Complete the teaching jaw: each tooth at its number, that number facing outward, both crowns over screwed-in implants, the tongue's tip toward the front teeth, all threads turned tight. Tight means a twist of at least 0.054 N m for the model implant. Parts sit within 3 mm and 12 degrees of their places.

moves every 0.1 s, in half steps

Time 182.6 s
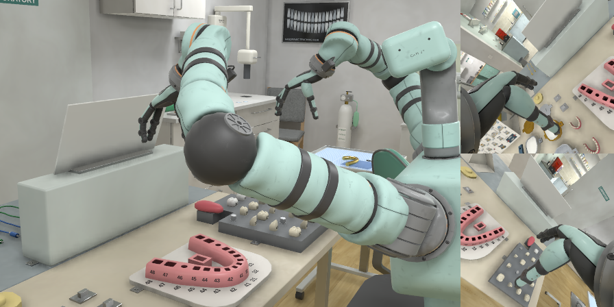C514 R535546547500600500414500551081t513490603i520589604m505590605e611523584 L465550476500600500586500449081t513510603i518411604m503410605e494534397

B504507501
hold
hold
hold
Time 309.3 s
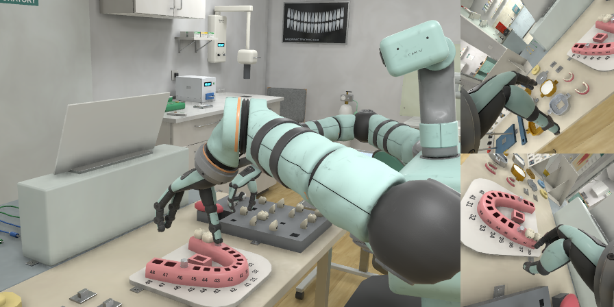C514 R507612558500600500407500464022t513516604i513563605m505536562e594560593 L481574426500600500586500449081t513510603i518411604m503410605e540543351

R572498543499536497500
R574498544501534498500
R572498543500534500500
R572498543500534500500
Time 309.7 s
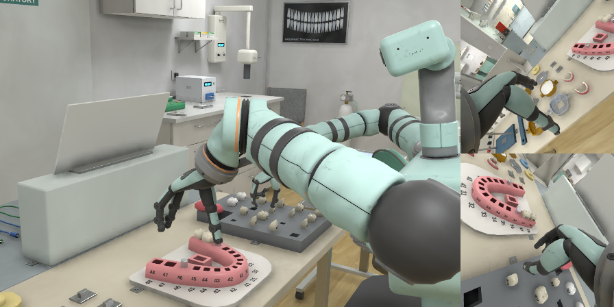C514 R522612568499600500400499491022t513516604i513563605m505536562e612555596 L481574426500600500586500449081t513510603i518411604m503410605e540543351

R571498544501534498500
R571498544499534497500
R572498543498534499500
R572498543500536500500
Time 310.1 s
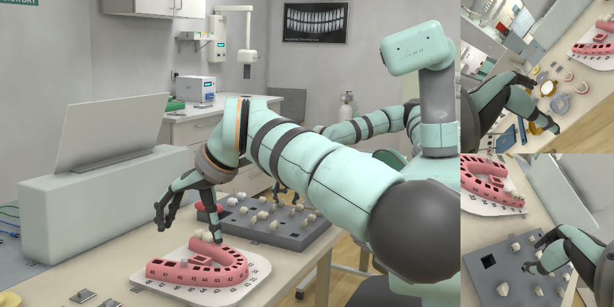C514 R538612578499600499402500517022t513516604i513563605m505536562e629551594 L481574426500600500586500449081t513510603i518411604m503410605e540543351

R571500542501536498500
R571502542501534498500
R566510541500532500500
R560520537500532500500
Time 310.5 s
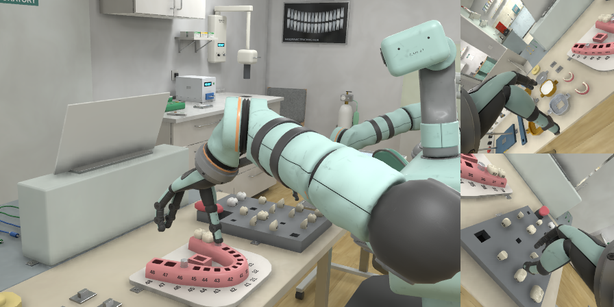C514 R553614587499600500409499542022t513516604i513563605m505536562e643547589 L482574426500600500586500449081t513510603i518411604m503410605e539542351

R547528526501526498500
R530532517501518498500
R514526507
hold
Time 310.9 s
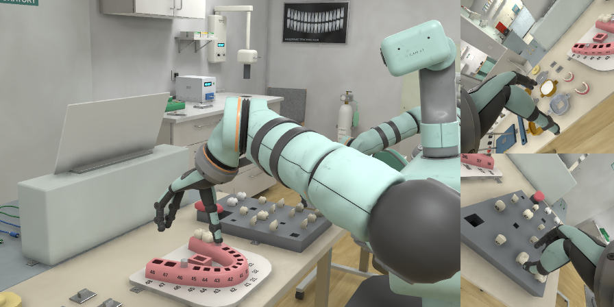C514 R558620590500600500415500552022t513516604i513563605m505536562e647547588 L481574426500600500586500449081t513510603i518411604m503410605e539542351

R503500499500502500500
hold
hold
R501512498
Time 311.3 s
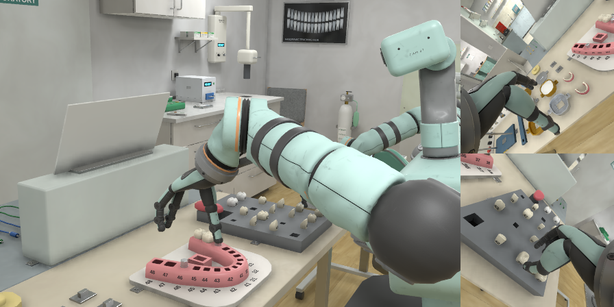C514 R559621590499600500415500553022t513516604i513563605m505536562e647547588 L482574426500600500586500449081t513510603i518411604m503410605e539542351

R499526497
R499528497
R500526500t500502500i500498500
R501520498t500504500i500496500
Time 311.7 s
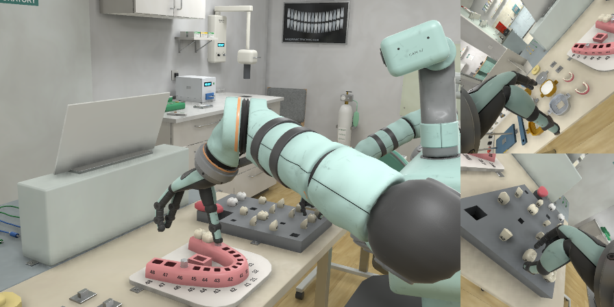C514 R558627590500600500415500553020t513516604i513562605m505536562e644550589 L481574426500600500586500449081t513510603i518411604m503410605e539542351

R503514499t500504500i500496500
R503506499t500504500i500496500
R501502498t500504500i500496500
Rt500504500i500496500
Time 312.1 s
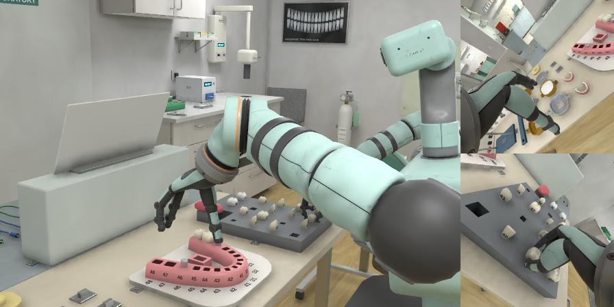C514 R558629590500600500415500553014t513521604i513558605m505536562e643551590 L482574426500600500586500449081t513510603i518411604m503410605e539542351

Rt500504500i500496500
Rt499500500i500499500
Rt500505499i501494499m500500499
Rt501511497i502489497m500500497
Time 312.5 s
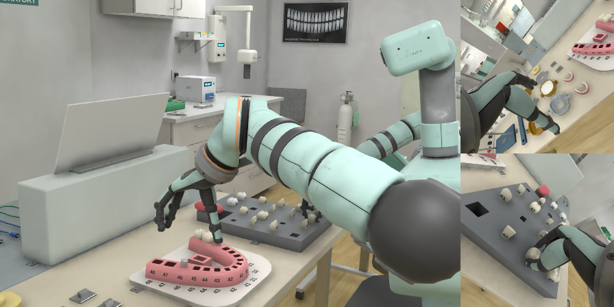C514 R558629590500600500415500553011t513523604i513556605m505536562e643551590 L481574426500600500586500449081t513510603i518411604m503410605e539542351

Rt502514496i502486496
Rt501513496m500500497
R501498498t501514496i501486495m500500497
hold
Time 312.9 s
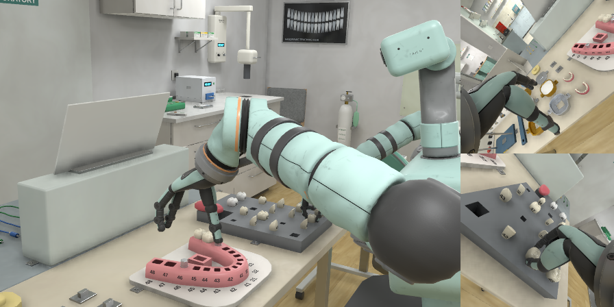C514 R558629590500600500415500553009t513524604i513555605m506536558e643551590 L481574426500600500586500449081t513510603i518411604m503410605e539542351

Rm500500497
hold
hold
R501474498m500500498
R501450498500498500500
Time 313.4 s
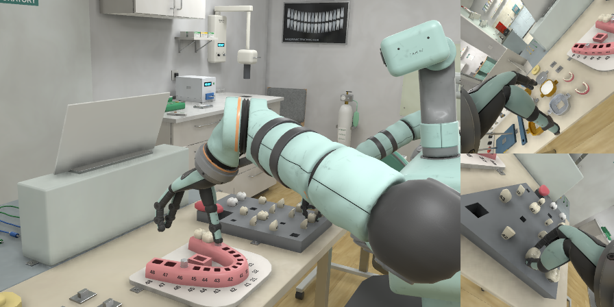C514 R558627590500600500415500553009t513524604i513554605m506536555e644550590 L481574426500600500586500449081t513510603i518411604m503410605e539542351

R497432493500492500500
R488424485500486500500m500501498
R471432471500478500500
R454446458500468500500
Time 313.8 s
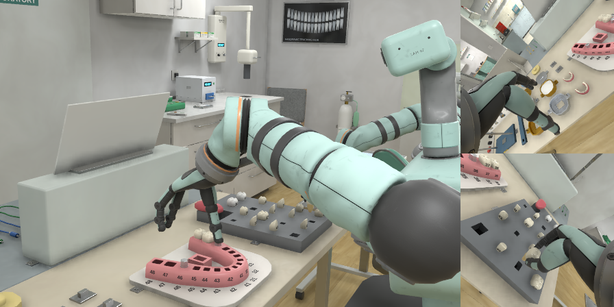C514 R555613587500600500410500544010t513524604i513554605m506537553e646546588 L482574425500600500586500449081t513510603i518411604m503410605e539542351

R443464448500464500500
R439476443498464499500e438506522
R438484441500464500500
R440488439499466502500
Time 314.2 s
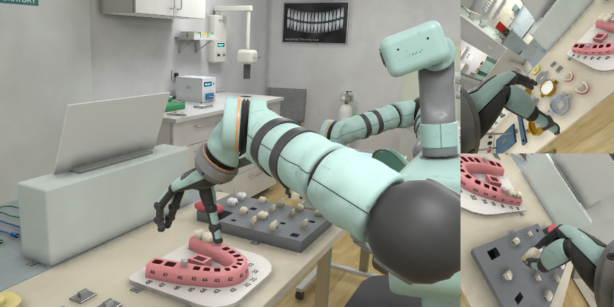C514 R541607575501600500402500517010t513524604i513554605m506537553e633548592 L481574426500600500586500449081t513510603i518411604m503410605e539543351

R440494439499466502500
R437496439499464502500
R437496439499464502500
R438496441499466502500
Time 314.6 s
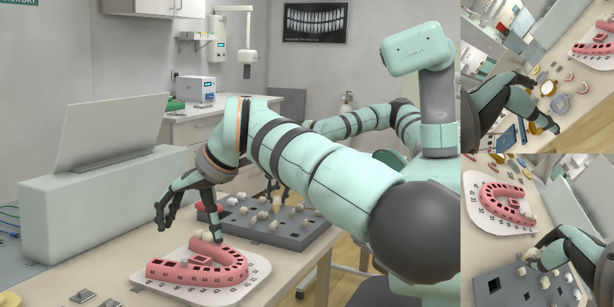C514 R527607561501600500400500490010t513524604i513554605m506537553e616551595 L481574426500600500586500449081t513510603i518411604m503410605e539543351

R438498441502466501500
R438498441502464501500
R438496441499464502500
R438496441499466502500
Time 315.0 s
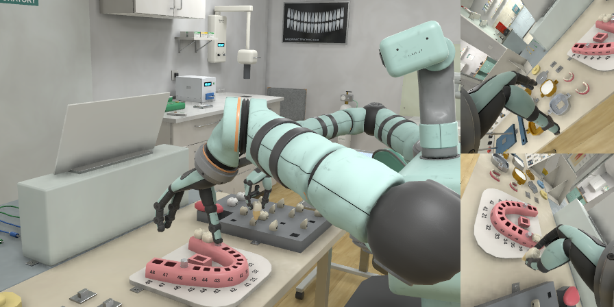C514 R512607548501600500407501464010t513524604i513554605m506537553e597555593 L481574426500600500586500449081t513510603i518411604m503410605e540543351

R438500441499466502500
R441506444499466502500
R448520452501470503500e430526468
R458532458501476503500
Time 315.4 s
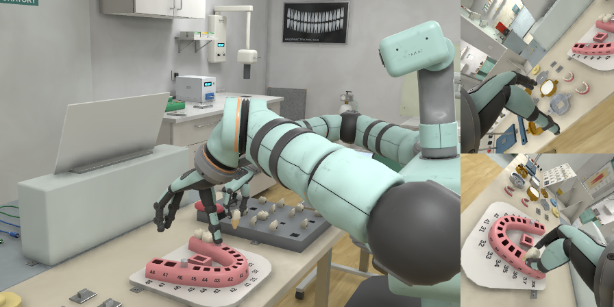C514 R499609536501600500419501441010t513524604i513554605m506537553e580560587 L481575425500600500586500449081t513510603i518411604m503410605e540543351

R474536474499486502500
R492534490
R500520500
hold
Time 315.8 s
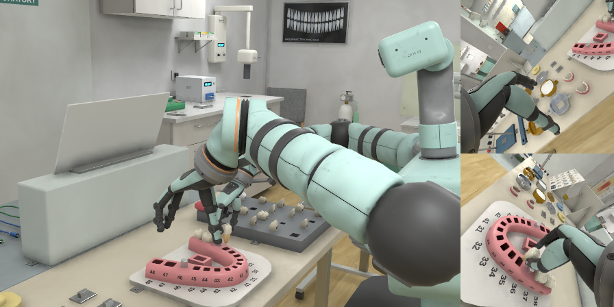C514 R495616532501600500423500436010t513524604i513554605m506537553e575565584 L481574425500600500586500449081t513510603i518411604m503410605e540543351

hold
hold
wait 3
R503498502
hold
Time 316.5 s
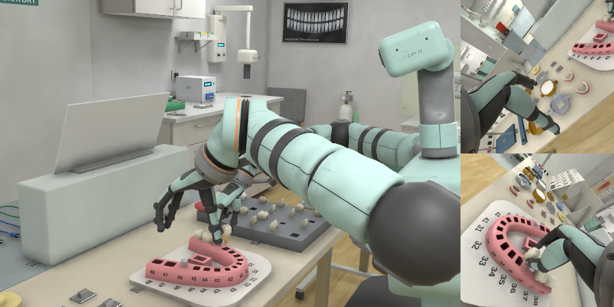C514 R495617532500600500423500436010t513524604i513554605m506537553e575566584 L481574425500600500586500449081t513510603i518411604m503410605e540543351

hold
hold
R504510501502500501500
R504526501
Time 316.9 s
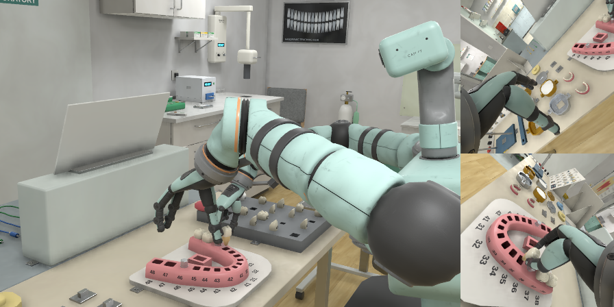C514 R495619532500600500423500436010t513524604i513554605m506537553e575566584 L481574425500600500586500449081t513510603i518411604m503410605e540543351

R504530501503500499500
R503528502
R502524501
R503518499
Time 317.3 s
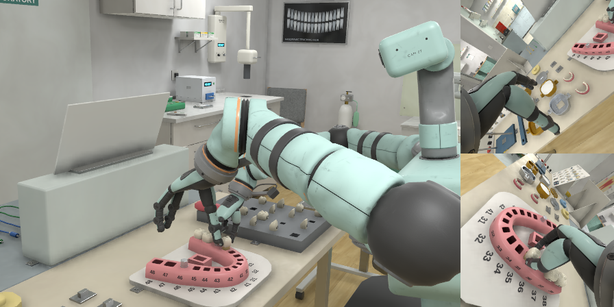C514 R495625532501600501423501437010t513524604i513554605m506537553e575570584 L481574425500600500586500449081t513510603i518411604m503410605e540543351

R503512499
R503508499t501511497i502490497
Rt500504499i500497499
R504496501t500499500i500501500
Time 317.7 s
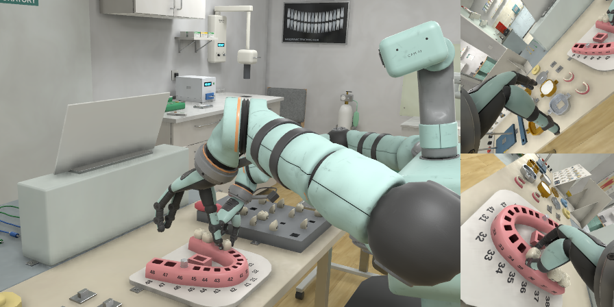C514 R495627532500600501423501436011t513523604i513555605m506537553e574571584 L481574425500600500586500449081t513510603i518411604m503410605e540543351

Rt500499500i500501500
Rt500498500i500501500
Rt500497500i500502500
Rt500496500i500503500
Rt500497500
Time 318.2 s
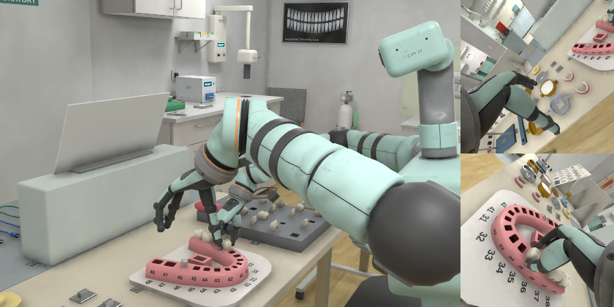C514 R495627532500600501423501436015t513520604i512558605m506537553e575571584 L481574425500600500586500449081t513510603i518411604m503410605e540543351

R502484501t500496500i500504500m500499504
R502460501m500500505
R503444514500506500500t500495500i500505500m500500506
R504438538500518500500t500495500i500505500m500500505
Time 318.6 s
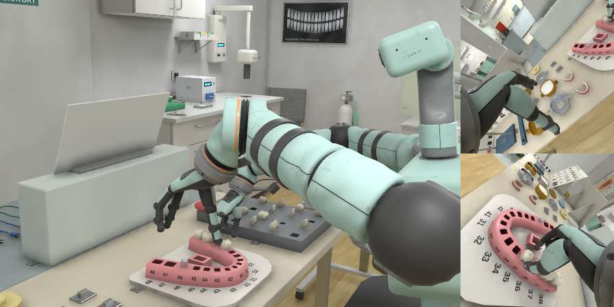C514 R495620534500600501422501438021t512516604i512562605m506537557e575567585 L481574425500600500586500449081t513510603i518411604m503410605e540543351

R506448564500528500500m500500504
R507464581500534500500m500500503
R507480591500538500500
R505490594500538500500e535484516
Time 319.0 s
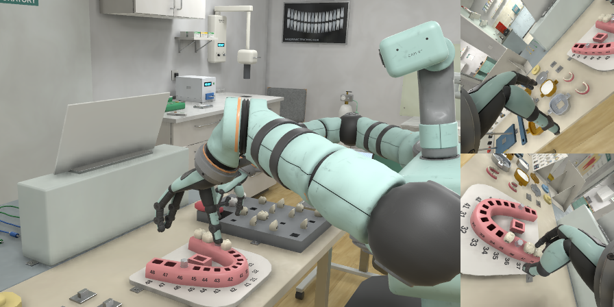C514 R496612550501600501409501459026t512513604i512566605m506537561e584561589 L481574425500600500586500449081t513510603i518411604m503410605e540543351

R505494594500536500500m500500501e530488513
R505496594502536501500e528492511
R508498594502536501500e525494509
R506496593500536500500
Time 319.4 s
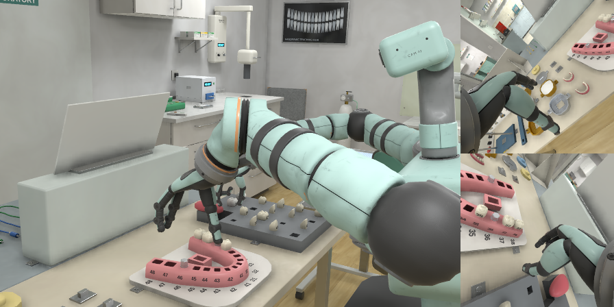C514 R497612571501600501401501486026t512512604i512566605m506537562e591559592 L481574426500600500586500449081t513510603i518411604m503410605e540543351

R505496594499538502500
R505498594502536501500
R505498594502536501500
R506498593502538501500
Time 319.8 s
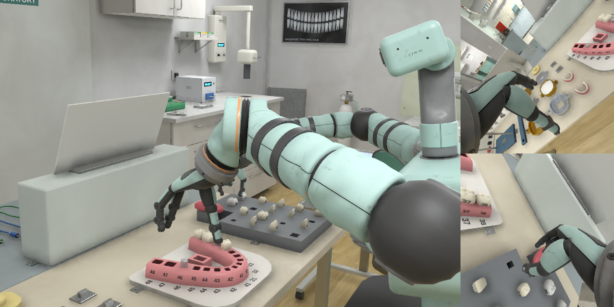C514 R498612592501600500401501514027t512512604i512566605m506537562e594559593 L481574426500600500586500449081t513510603i518411604m503410605e540543351

R506500593502536501500
R506500593502536501500
R505508587502536501500
R505518580502534501500
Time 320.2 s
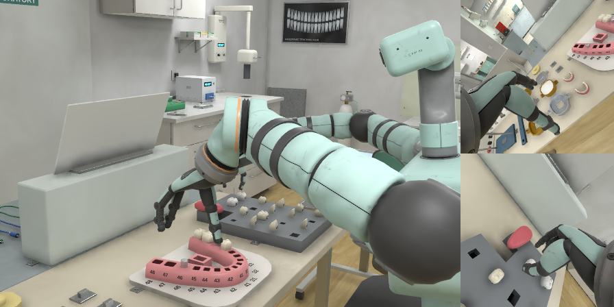C514 R499613613500600500409500541027t512512604i512566605m506537562e593560593 L481574426500600500586500449081t513510603i518411604m503410605e540543351

R503526562502526501500
R503532535502518501500e479514496
R502528516502510501500
hold
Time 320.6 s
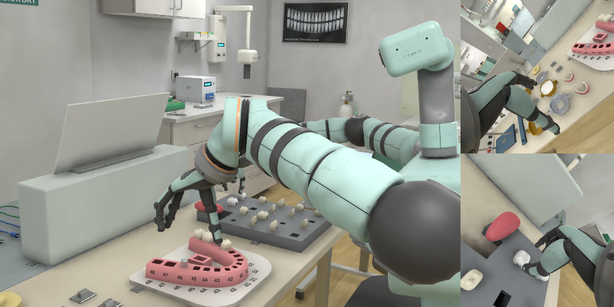C514 R499620622500600500416500554027t512512604i512566605m506537562e590563592 L481574426500600500586500449081t513510603i518411604m503410605e540543351

R503500499
R504496498500500500500
hold
hold
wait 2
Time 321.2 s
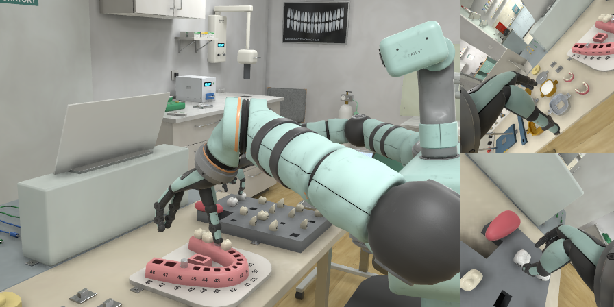C514 R499620622500600500416500554027t512512604i512566605m506537562e590563592 L481574426500600500586500449081t513510603i518411604m503410605e540543351

R499498497
hold
hold
hold
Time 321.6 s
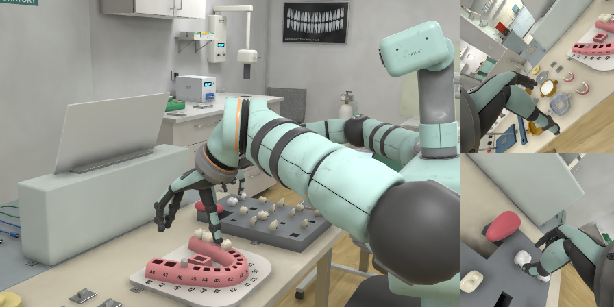C514 R499620622500600500416500554027t512512604i512566605m506537562e590563592 L481574426500600500586500449081t513510603i518411604m503410605e540543351

R504510498
R506524499500498500500
R503528499
R503526499500498500500t500503500i500497500
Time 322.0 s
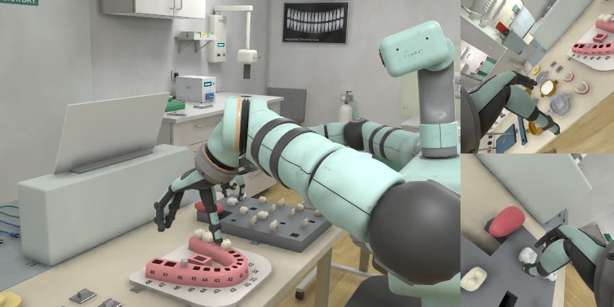C514 R499625622500600500415500553027t512512604i512566605m506537562e589565592 L481574426500600500586500449081t513510603i518411604m503410605e540543351

R503520499t500509500i500492500
R503512499t500502500i500498500
R503506499t501508499i501493499m500500499
R501502498t500502500i500497500m499500500
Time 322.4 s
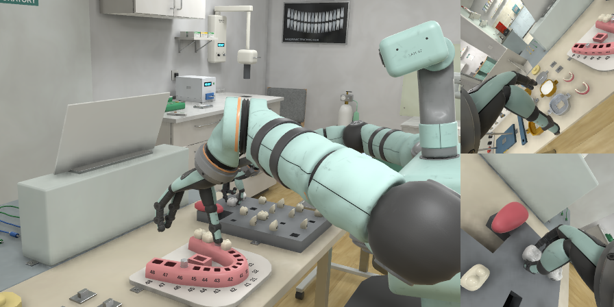C514 R499629622500600500415500553017t513519604i513560605m506537562e589567592 L481574426500600500586500449081t513510603i518411604m503410605e540543351

R501500498t500503500
Rt500501500i500499500
Rt501508499i501492499m500500498
Rt501514496i502486496
R503494499t501516496i502485496m501500497
R503474499t501517495i502483495m500500497
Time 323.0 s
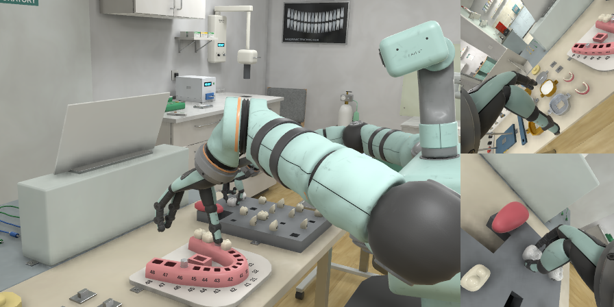C514 R499629622500600500415500553014t513521604i513558605m505537560e589568591 L481574426500600500586500449081t513510603i518411604m503410605e540543351

R502448497500498500500
R502430489500492500500m500500497
R501422477500484500500t502516496
R499434454500476500500
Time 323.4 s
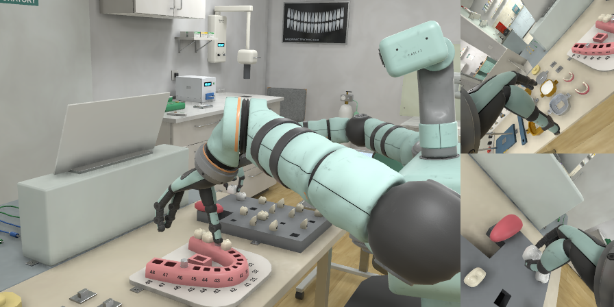C514 R499615620500600500412500547014t513521604i513558605m505537557e591562592 L481574426500600500586500449081t513510603i518411604m503410605e540543351

R495450435500468500500m500500498e507474500
R492464421500462500500
R493476416500462500500
R494486415498462499500m500500498
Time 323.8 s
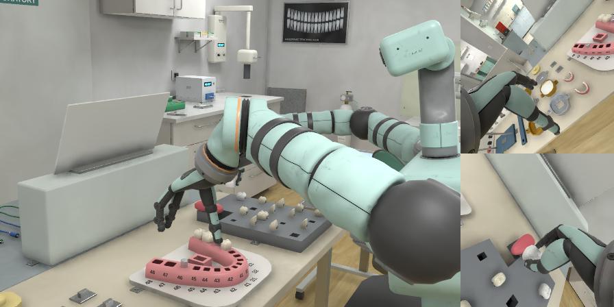C514 R497607604500600501403499523014t513521604i512558605m505537555e593558592 L481574426500600500586500449081t513510603i518411604m503410605e540543351

R493490412498462499500
R493496412498464499500
R493498412498464499500
R493498412497462501500
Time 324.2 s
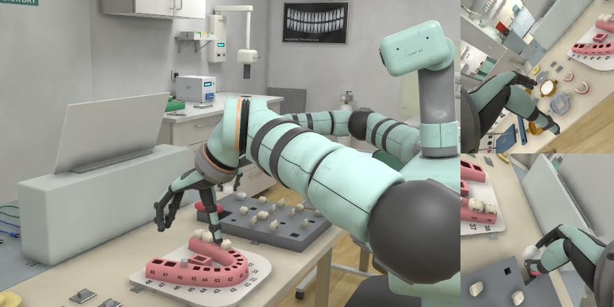C514 R495607585500600501400500495014t513521604i512558605m505537553e591558592 L481574426500600500586500449081t513510603i518411604m503410605e540543351

R492498414499462502500
R494498415500464500500
R495498413498464499500e470504487
R494498415498462499500
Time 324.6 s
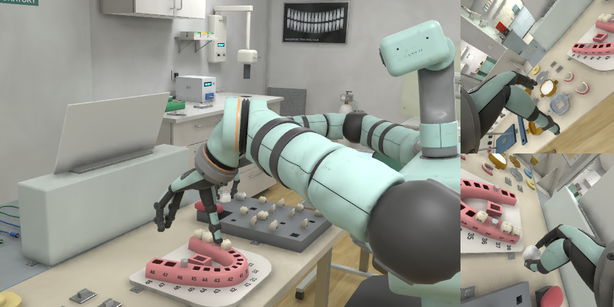C514 R493607565500600501405500467014t513521604i512558605m505537553e586560590 L481574426500600500586500449081t513510603i518411604m503410605e540543351

R494498415500462500500
R494500415499464502500
R494506417497464501500
R495522427498468499500
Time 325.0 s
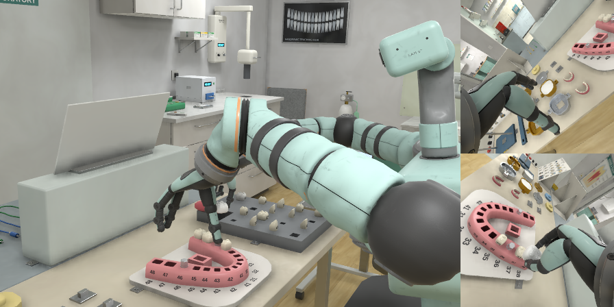C514 R491608546500600500419500442014t513521604i512558605m505537553e578563586 L481574425500600500586500449081t513510603i518411604m503410605e540543351

R497540443500474500500t500517495m500501499
R499544466500484500500
R500536486
R503520495
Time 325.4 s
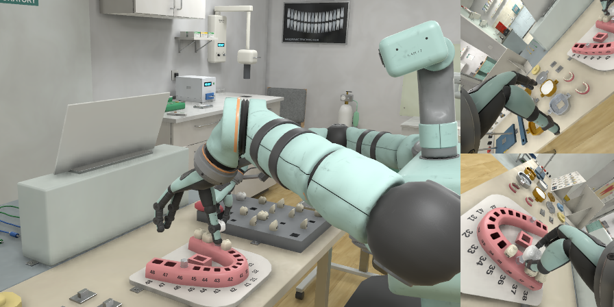C514 R490617538501600500427501432014t512521604i512558605m505538552e573569583 L481575425500600500586500449081t513510603i518411604m503410605e540543351

R506504499499500502500
hold
hold
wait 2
R503498502
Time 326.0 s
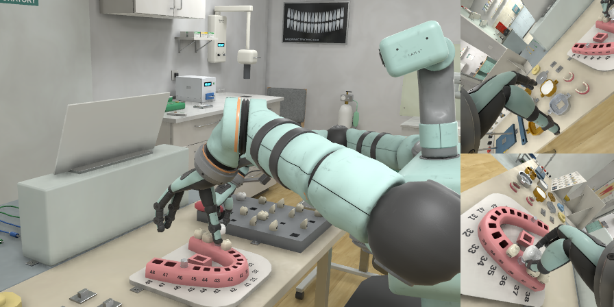C514 R490618538500600500427500432014t512521604i512558605m505538552e573570583 L481574425500600500586500449081t513510603i518411604m503410605e540543351

hold
R503496502
hold
hold
R502512501
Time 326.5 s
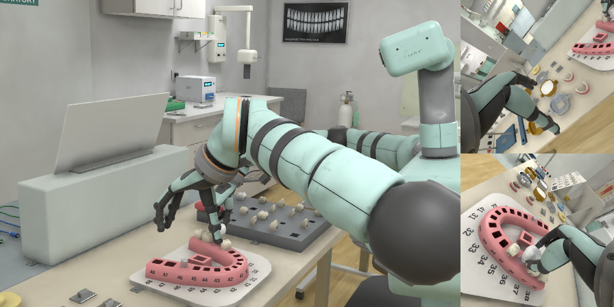C514 R490618538500600500427500432014t512521604i512558605m505538552e573570583 L481574425500600500586500449081t513510603i518411604m503410605e540543351

R500524500498502499500
R501522498
R503516499498502499500
R504516501
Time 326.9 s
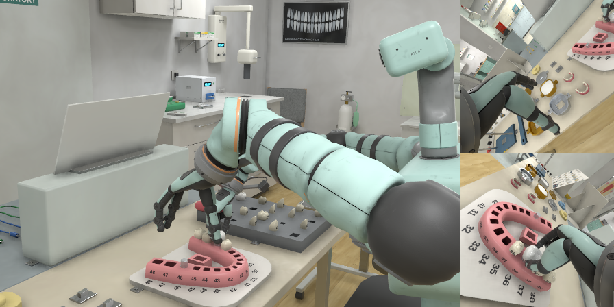C514 R490623538501600499426500433014t512521604i512558605m505538552e573573582 L481574425500600500586500449081t513510603i518411604m503410605e540543351

R504516501
R502512501e495502497
R502506501t502513497i502488497
R502500501500500500500t501504499i501496499
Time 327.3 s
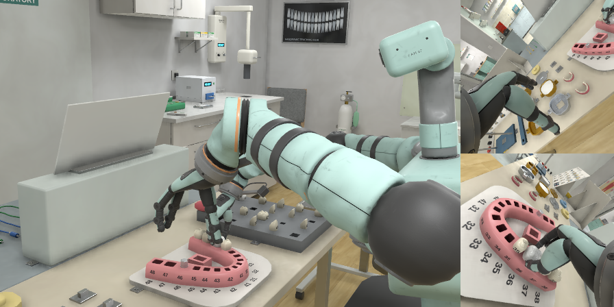C514 R490626538501600499426500433015t512521604i512558605m505538552e573574582 L481574425500600500586500449081t513510603i518411604m503410605e540543351

R503496499t500499500i500501500
Rt500499500i500501500
Rt500498500i500502500
Rt500498500i500502500
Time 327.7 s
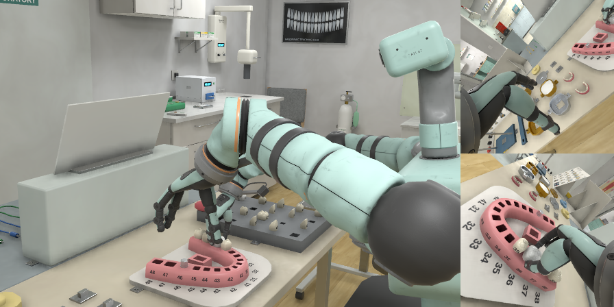C514 R490626538502600499426500433018t512518604i513560605m505538552e573574582 L481574425500600500586500449081t513510603i518411604m503410605e540543351

Rt500496500i500504500
Ri500503500
R503478502m500499503
R503456502t501501500i500499500m500499510
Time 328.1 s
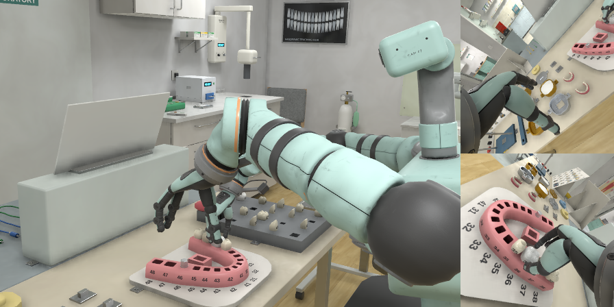C514 R490623538502600499426500433023t512515604i513563605m505537554e573573582 L481574425500600500586500449081t513510603i518411604m503410605e540543351

R507446514500510500500t501505500i500496500
R511446534500524500500t501501500i500500501
R518458550500532500500i500500501
R521470559500534500500i500501500
